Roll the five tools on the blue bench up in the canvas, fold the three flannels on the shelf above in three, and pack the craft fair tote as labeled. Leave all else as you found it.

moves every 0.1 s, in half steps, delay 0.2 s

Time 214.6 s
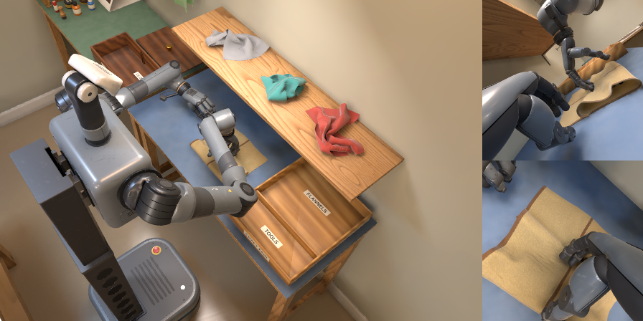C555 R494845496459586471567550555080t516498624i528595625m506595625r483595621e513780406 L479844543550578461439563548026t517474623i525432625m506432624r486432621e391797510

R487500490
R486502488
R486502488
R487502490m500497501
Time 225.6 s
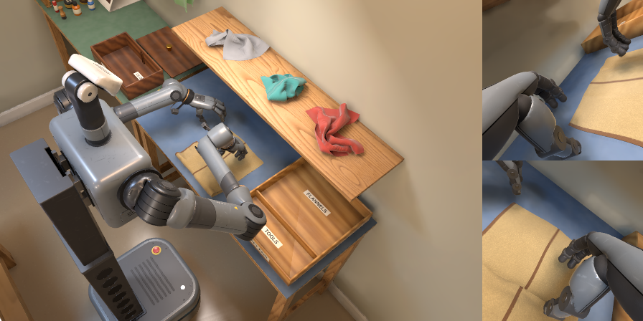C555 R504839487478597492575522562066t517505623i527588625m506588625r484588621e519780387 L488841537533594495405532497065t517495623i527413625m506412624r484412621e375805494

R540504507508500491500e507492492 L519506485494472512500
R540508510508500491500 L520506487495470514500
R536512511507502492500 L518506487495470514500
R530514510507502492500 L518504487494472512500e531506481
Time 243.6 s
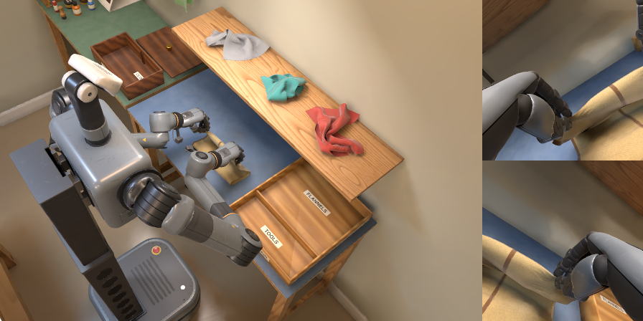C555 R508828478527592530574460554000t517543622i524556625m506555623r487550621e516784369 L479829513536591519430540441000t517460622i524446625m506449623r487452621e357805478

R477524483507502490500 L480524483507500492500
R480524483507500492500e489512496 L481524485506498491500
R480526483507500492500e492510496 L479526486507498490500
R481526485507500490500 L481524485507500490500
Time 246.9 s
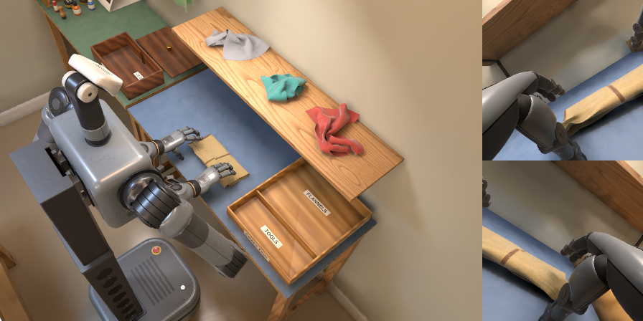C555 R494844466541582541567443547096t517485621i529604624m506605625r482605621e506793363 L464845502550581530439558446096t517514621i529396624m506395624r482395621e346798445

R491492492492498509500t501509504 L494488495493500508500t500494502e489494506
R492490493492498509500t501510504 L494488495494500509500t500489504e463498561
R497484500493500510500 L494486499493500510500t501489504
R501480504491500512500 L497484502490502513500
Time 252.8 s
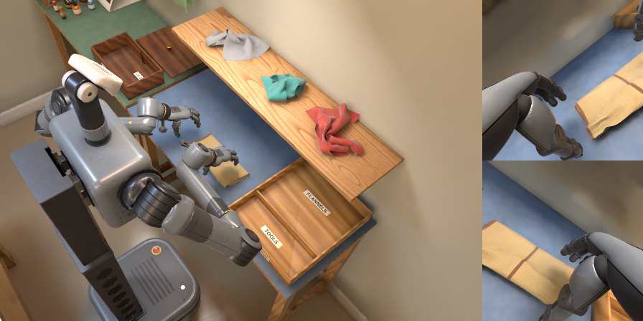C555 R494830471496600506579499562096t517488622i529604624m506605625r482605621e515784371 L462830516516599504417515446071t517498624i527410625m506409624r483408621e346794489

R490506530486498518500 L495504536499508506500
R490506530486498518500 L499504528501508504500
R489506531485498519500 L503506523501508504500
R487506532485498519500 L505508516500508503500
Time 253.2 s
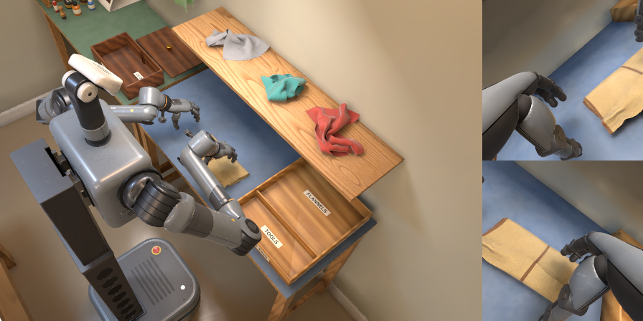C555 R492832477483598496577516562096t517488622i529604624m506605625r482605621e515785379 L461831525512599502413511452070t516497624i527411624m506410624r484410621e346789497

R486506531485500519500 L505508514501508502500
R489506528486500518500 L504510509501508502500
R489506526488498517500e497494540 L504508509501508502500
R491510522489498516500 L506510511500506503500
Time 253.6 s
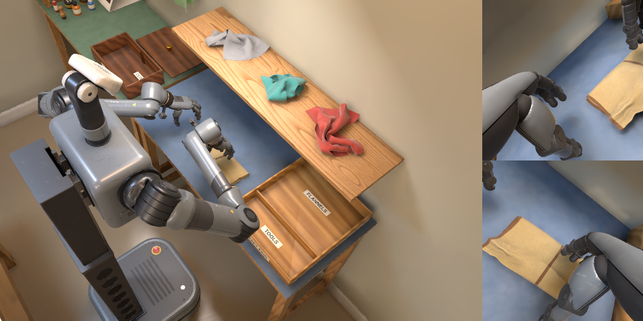C555 R489833484469594484572534560096t517488622i529604624m506605625r482605621e514786389 L462832529510600501410509457070t516497624i527411624m506410624r484410621e347787502

R494512515491498514500 L506510511500506503500
R497514510493500510500 L506508511502508503500
R499516506495500506500 L504508509502508503500
R500518503496500505500 L504508509500508503500
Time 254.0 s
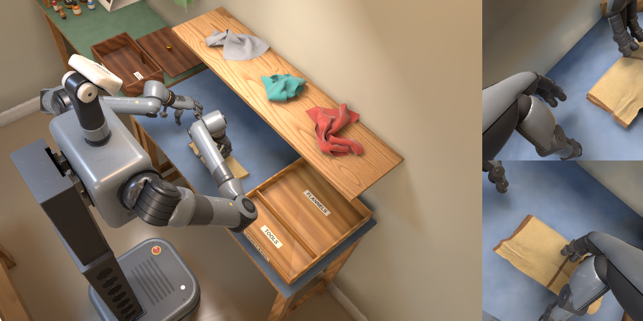C555 R486835488458587476567548557096t517488622i529604624m506605625r482605621e513785396 L463834531508600501408508462070t516497624i527411624m506410624r484410621e348785505

R498516501496500505500 L504508509500506503500
R498512501496500505500 L503506508501504502500
R500508500 L504504505
L501502502500502500500
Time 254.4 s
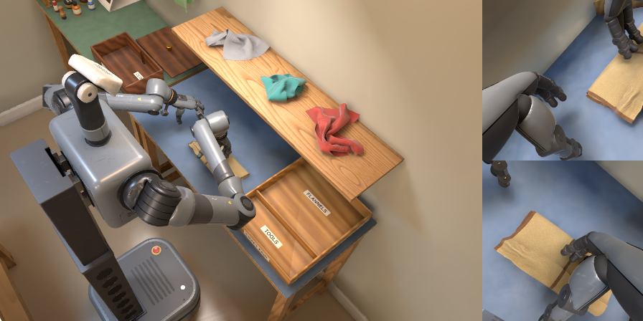C555 R486838489454584473564553555096t517488622i529604624m506605625r482605621e512786398 L464836534506600501406506467070t516497624i527411624m506410624r484410621e350784508

hold
L500500500
hold
hold
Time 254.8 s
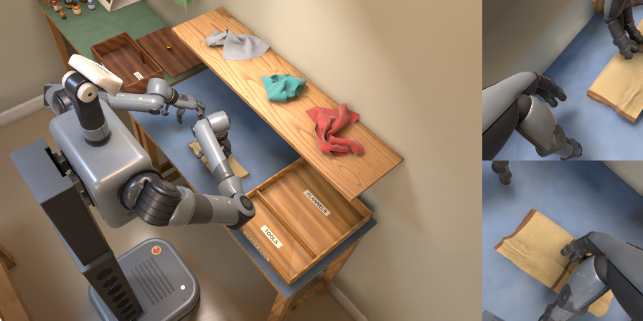C555 R486839489453584472563554555096t517488622i529604624m506605625r482605621e511786399 L464836534505600502405506469070t516497624i527411624m506410624r484410621e351784509

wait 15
Rm500501499
hold
Rm500501500
hold
Rm500500501
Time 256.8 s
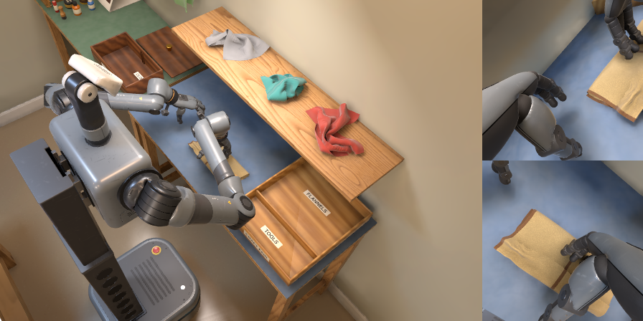C555 R486839489453584472563554555096t517489622i529604624m506605624r482605621e511786399 L464837534505600502405506469070t516497624i527411624m506410624r484410621e351784509

hold
hold
R498500497
R492500493
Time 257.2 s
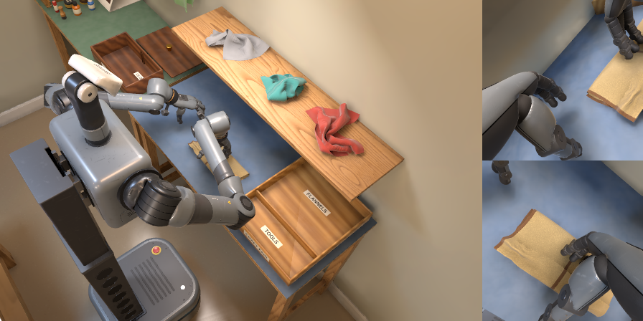C555 R486839489453584472563554555096t517489622i529604624m506605625r482605621e511786399 L464837534505600502405506469070t516497624i527411624m506410624r484410621e351784509

R487500490m500499499
R483500488
R482500486
R482500486m500501500
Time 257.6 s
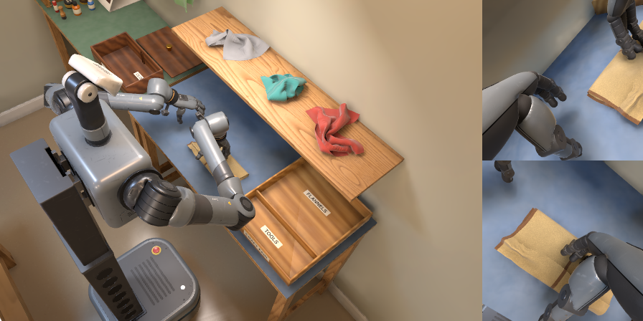C555 R484839488453584472564554555096t517489622i529604624m506605625r482605621e511786398 L464837534505600502405506469070t516497624i527411624m506410624r484410621e351784509

R482498486
R481498485
R481498485
R481498485
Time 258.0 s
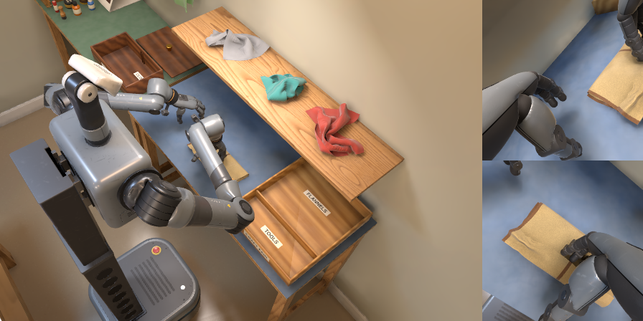C555 R480839484453584472564554555096t517489622i529604624m506605624r482605621e511788395 L464837534505600502405506469070t516497624i527411624m506410624r484410621e351784509

R481500485
R481504485500500497500
R480504483
R481504485502500499500
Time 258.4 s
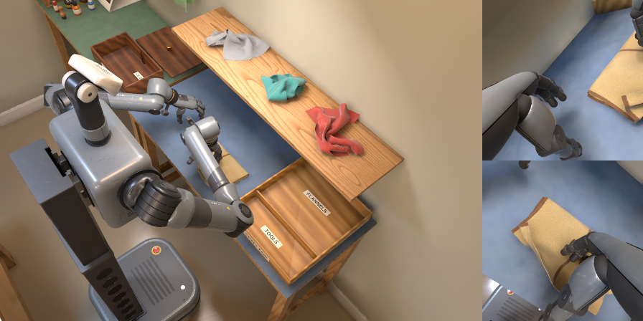C555 R476839481453584472564554555096t517489622i529604624m506605624r482605621e510789393 L464837534505600502405506469070t516497624i527411624m506410624r484410621e351784509

R482504486502500499500
R486504488
R490504493502500499500e502498496
R495502496
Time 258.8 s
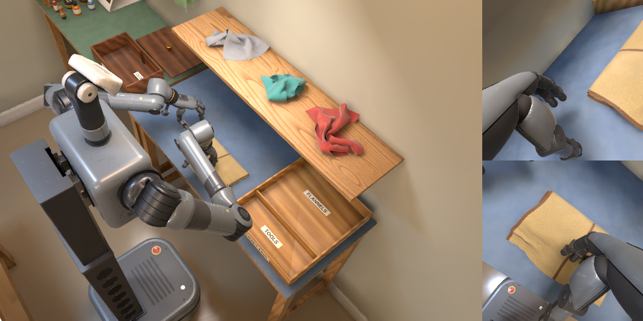C555 R472840478454585473565552556096t517489622i529604624m506605624r482605621e509790391 L464837534505600502405506469070t516497624i527411624m506410624r484410621e351784509

hold
hold
hold
hold
hold
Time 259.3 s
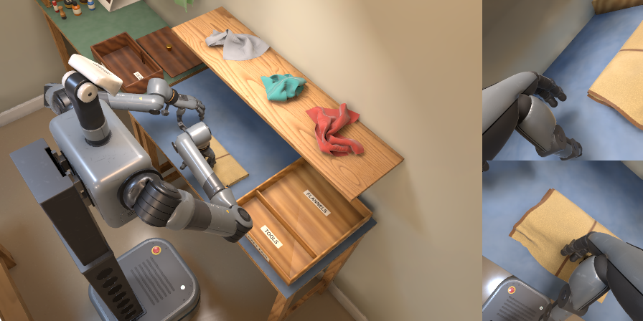C555 R471840477455585474565552556096t517489622i529604624m506605624r482605621e510790390 L464837534505600502405506469070t516497624i527411624m506410624r484410621e351784509

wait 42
Rt500503501i500499501m500499501 Lt500501500i500501500m500501500
R502496499500500497500t500511501i499491500m500493500r501494500 L502500496500498500500t500497500i500505500m500505500r500504500
R505490496504500495500t500516501i499486501m500488500r501489500 L504500489499496498500
R508484494505500494500m500488500r501488500 L505502484499492498500r500504500
R511480492506500491500t500510500i499490500m500488500r501488500 L507504480499490498500t500497500i500501500
R514478492507500490500i500496500m500495500r501490500 L510504477499490498500t500496500i500503500m500502500
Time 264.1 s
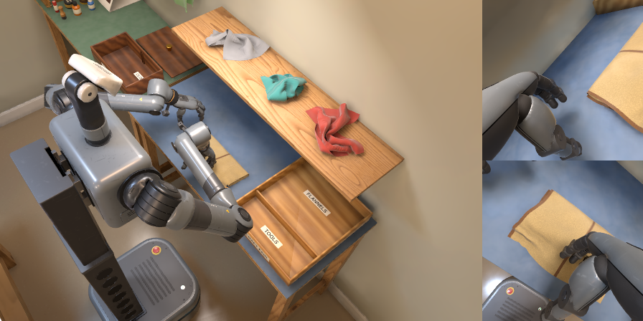C555 R471839477457586474566550556081t517499624i528595625m506599624r483599621e510790390 L465837533506600501406506467064t517495624i527414624m506414625r484413621e351785508

R517480492509500488500i500496500m500495500r500495500 L510504477499490498500t500499500i500500501m500501500
R523488490509502488500t500503500i500501500m500499500r500497500 L509504478499490498500t500498500i500501500m500501500
R527496492508502487500t500510499i500496500m500498500 L509502478499490498500t500500499i500499500m500499500
R531502491509500486500t499500500i500500499 L509502478499490498500
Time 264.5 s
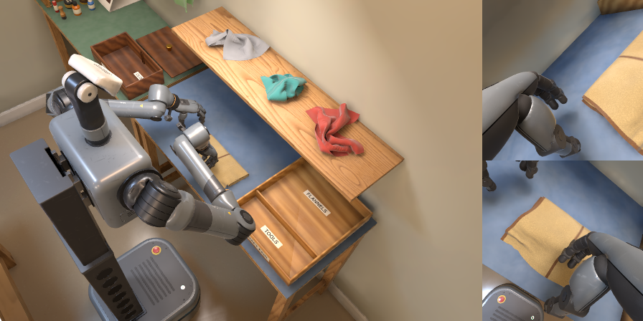C555 R475835475463591479569542559063t517508624i527587625m506589625r484586621e512789387 L466838529507600501409507460059t517492624i527417625m506416625r484415621e352790504

R536506491511500484500t500508500i500494500m500496500 L507504477499488498500i500499500
R539508488511502484500t500495500i500500499m500498500 L507506477499488498500
R540506490510502487500t500496500i500500501 L507506477500490500500t500500501
R540508490510500487500i500502500 L507506477500492500500
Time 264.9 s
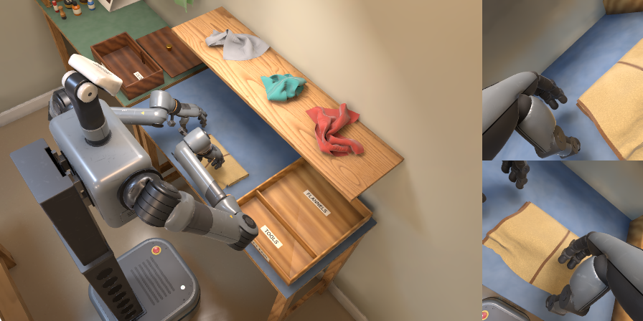C555 R483836474474596487574528561054t517514624i527583625m506585625r484585621e514787380 L468839524508600500413507452059t517492623i527416625m506415625r484415621e355796497

R540510490511500484500 L507506477499492498500
R537508489511502484500 L507506477499492498500
R537508489511502484500e508488474 L507506477499492498500
R536510491511502484500 L507506477500492500500
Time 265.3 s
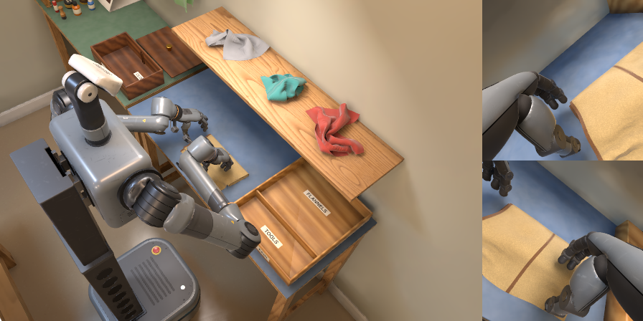C555 R491837472483598494577517562059t517509624i527585625m506585625r484585621e515786375 L470840519509600500416508447060t517492624i527416625m506415625r484415621e356798494

R535512493511500484500 L506508475500492500500
R529516495510500487500 L507508477499492498500
R525518496509500488500 L505508481499492498500
R520518497507502490500 L505512484
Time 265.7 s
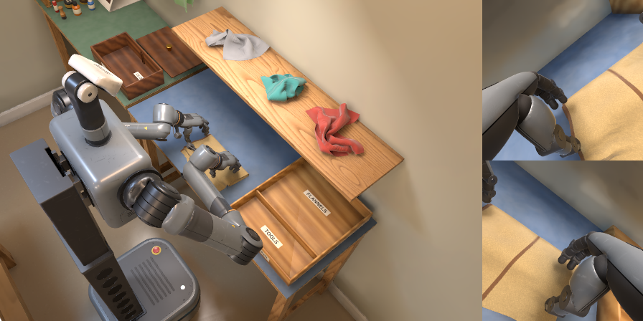C555 R500840470496600503578502562059t517509624i527585625m506585625r484585621e516784369 L472842514509600501420508441060t517492624i527416625m506415625r484415621e358802488

R516518498507502492500 L503514490500498500500e502502496
R510520500505500496500 L502516496
R506518501 L499516498
R500518500502500499500 L499518498
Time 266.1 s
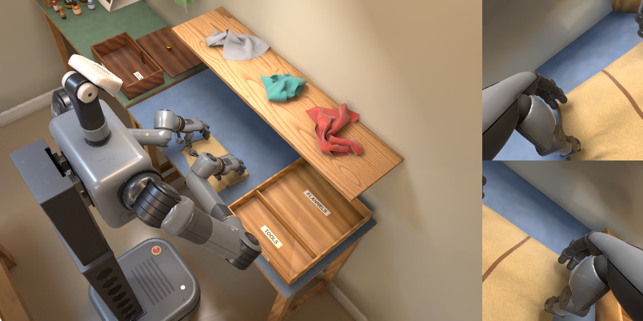C555 R504844470502600508579493561059t517509624i527585625m506585625r484585621e515785366 L472844511510600501422508438060t517492624i527416625m506415625r484415621e359803486

R500518500 L500516500
R500516500 L500514500
R500512500 L500514500
R500508500
